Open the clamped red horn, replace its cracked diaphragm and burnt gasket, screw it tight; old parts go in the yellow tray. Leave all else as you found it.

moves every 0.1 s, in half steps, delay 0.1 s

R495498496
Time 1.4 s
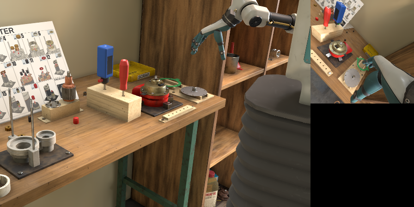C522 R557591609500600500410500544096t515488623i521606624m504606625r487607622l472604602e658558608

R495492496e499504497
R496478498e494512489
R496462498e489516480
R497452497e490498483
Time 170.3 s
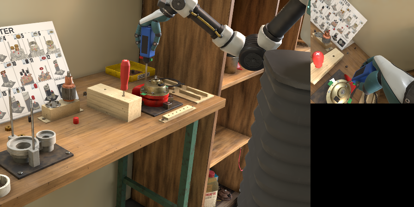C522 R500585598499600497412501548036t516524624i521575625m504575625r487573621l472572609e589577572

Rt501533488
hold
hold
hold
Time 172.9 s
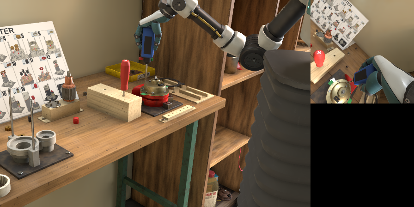C522 R500585598499600497411501546035t503524623i522571625m506578625r487575622l472572609e590577572

Rt527536487i497488497m497486497
hold
hold
hold
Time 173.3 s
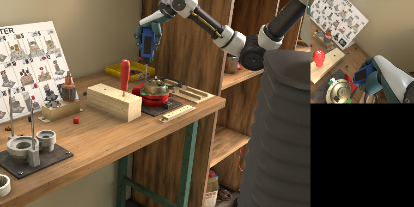C522 R500585598499600497411501546035t504524623i522571625m506578626r487575622l472572609e590577572

hold
hold
R503502497
R503494497500504497500
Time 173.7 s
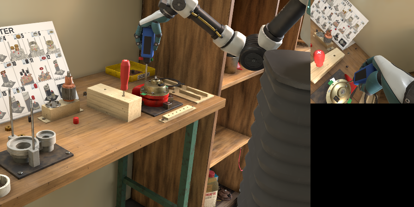C522 R500585598499600497411501546035t504524623i522571625m506578626r487575622l472572609e590577572

R501492498498490499500
R503492497500476500500
R503494497500468500500
R501494496500466500500i498484496m498486496r501495499
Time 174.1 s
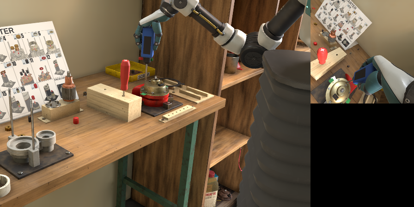C522 R501585598501600497407502536036t509524624i522574625m505578626r486574622l472572609e592575576

R501494496500466500500
R501494496500466500500t516534486i498481495r501497499
R501494496500464500500
R501492496499468502500
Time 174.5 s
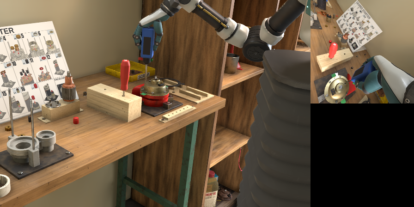C522 R501585598502600497400502507036t521525624i521576625m503576625r486568621l472572609e595571584

R503492497499482502500t507533486i499479495m500491497r501499500
Rt503532487m501492498
hold
R503492497500502500500t500532487
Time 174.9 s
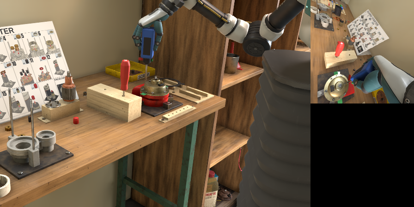C522 R501585598502600497400502491034t526526624i519576625m502573625r487568621l472572609e596568588

hold
R501492496500500500500t499532488
R503492497500492500500t498532488r501499500
R503492497500486500500t497532488
R501486498500490500500
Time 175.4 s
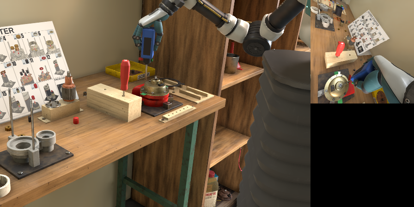C522 R501585597502600497401502489034t524525624i519576625m503574625r487568621l472572609e596568588

R501482498t495532488
R501480498
R503482497t495532488
R504488498500506500500
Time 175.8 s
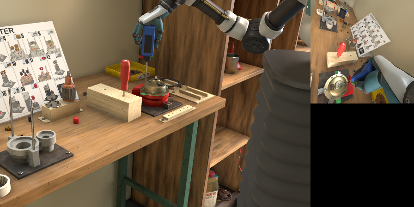C522 R501583598502600497401502484035t522525625i519576625m503574625r487569621l472572609e595566590

R507492501500514500500t495532487i501480495
R512494505502524501500
R512492508502532501500
R513492509502534501500t497533488i500481496
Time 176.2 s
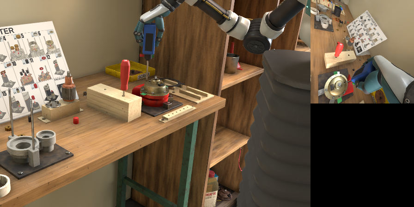C522 R502582599502600497400502494036t518525625i520576625m503575625r487571621l472572609e597567590

R515490507502534501500
R516492506500536500500
R515494505500536500500
R517494502501534498500
